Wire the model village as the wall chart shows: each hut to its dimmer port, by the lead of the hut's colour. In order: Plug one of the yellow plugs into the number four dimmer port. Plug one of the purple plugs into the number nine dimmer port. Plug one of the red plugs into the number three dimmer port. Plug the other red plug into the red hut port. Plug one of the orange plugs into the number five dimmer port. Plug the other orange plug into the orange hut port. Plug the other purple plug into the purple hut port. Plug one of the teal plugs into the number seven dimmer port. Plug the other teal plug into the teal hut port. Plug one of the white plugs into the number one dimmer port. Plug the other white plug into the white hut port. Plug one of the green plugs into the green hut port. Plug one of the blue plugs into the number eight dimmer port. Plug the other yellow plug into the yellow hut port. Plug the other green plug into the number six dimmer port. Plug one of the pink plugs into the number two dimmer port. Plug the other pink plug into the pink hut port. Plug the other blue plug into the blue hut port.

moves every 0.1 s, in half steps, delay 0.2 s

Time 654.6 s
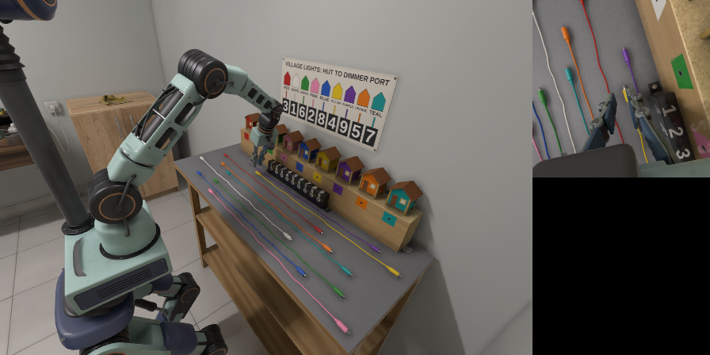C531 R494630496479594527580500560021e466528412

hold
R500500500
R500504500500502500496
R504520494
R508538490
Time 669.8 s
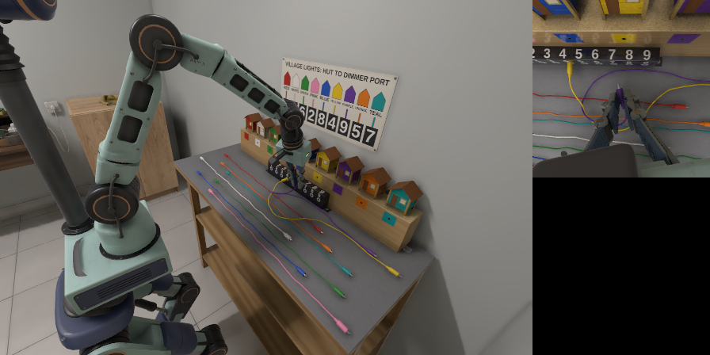C531 R533617434521594527579500439011e449508387

R530560509498526498500
R519554517498518498500
R513544513500508498500
R508524506
hold
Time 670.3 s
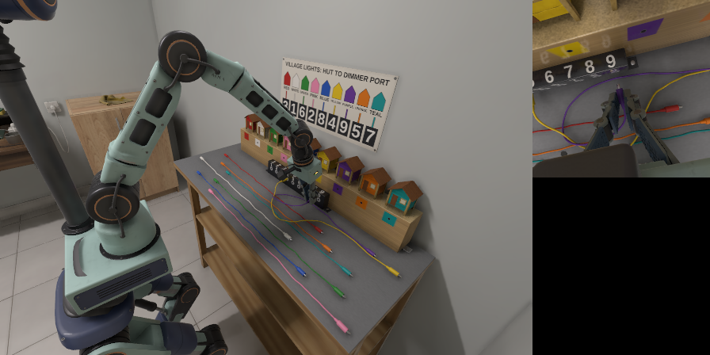C531 R544631431526594521562500422011e459515393

hold
hold
R502496504500502500500
R504494510
R508496510
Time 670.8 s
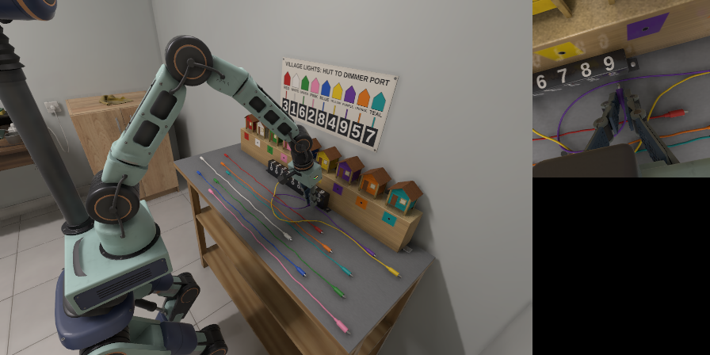C531 R545634432527594521562500421011e461516394

R512500509
R516500511
R517500515
R517498515
R521494517
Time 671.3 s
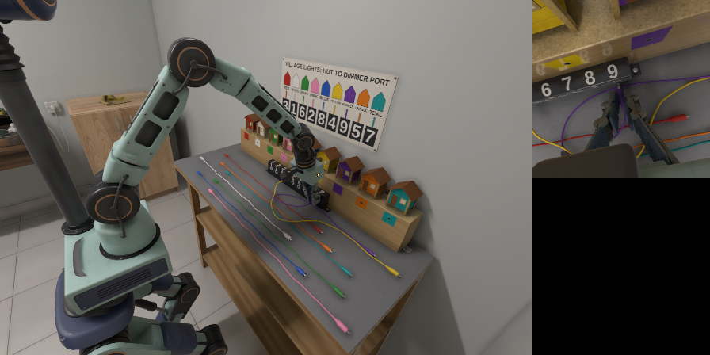C531 R548633435527594521561500421011e462518396

R519494515
R515494513
R508496508
R502498502
R500500502
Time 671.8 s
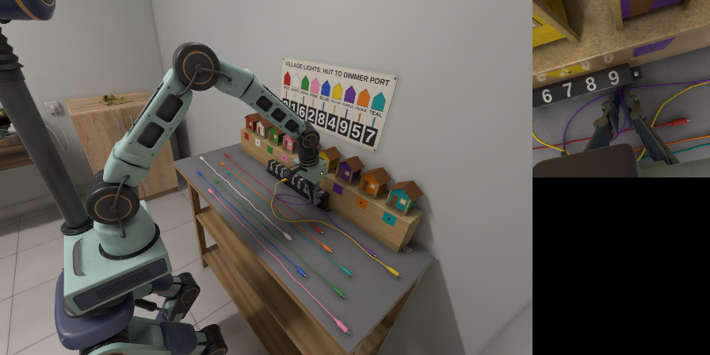C531 R549634436525595519561500421011e464520397

hold
hold
R492500496
R485500487
R477500481
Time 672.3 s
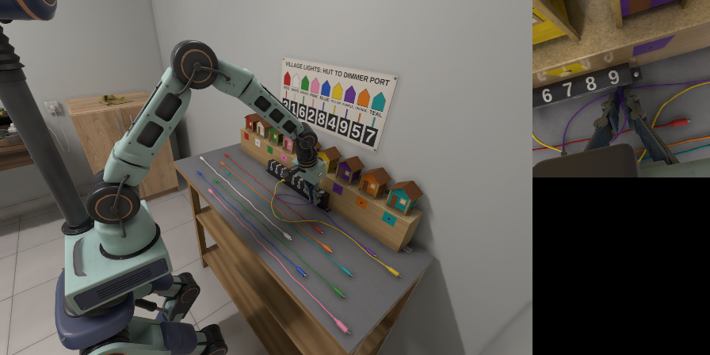C531 R549634436527594521561500421011e463518396

R483500483500498502500
R490502490
hold
hold
hold
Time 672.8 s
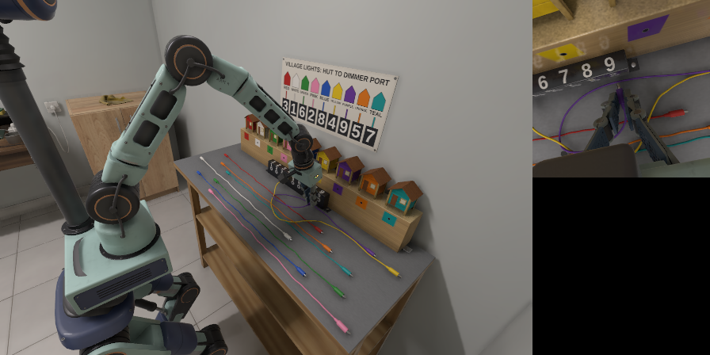C531 R545634432527594521562500421011e461516394

R504498506
R508498510500502498500
R510500510
R512502509
R516500511
